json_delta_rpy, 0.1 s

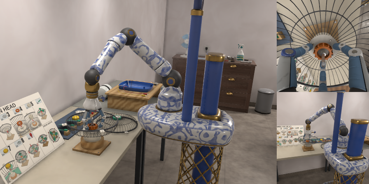R 396 309 117, 0 0 -100, -74 67 0, 63, tips 0 -39 146, 34 20 147, -34 20 147. Base. Camera -200 1497 682, 28 -92 -28, -95 -30 4

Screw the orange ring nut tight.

{"arm": {"rotation": {"roll": 0.0, "pitch": 0.0, "yaw": 10.3}}}
